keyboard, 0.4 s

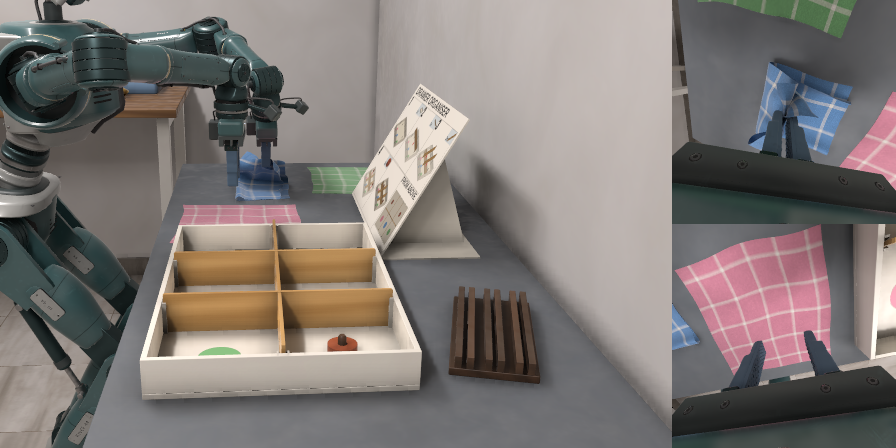R -198 410 1502, 1 100 0, 7 0 -100, 52. L -157 444 1778, -4 94 34, 12 35 -93, 7. Base. Camera 1321, 1 32 95, 100 -2 0

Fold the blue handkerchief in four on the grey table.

L> d4 f31 s40 i6 j1 x6
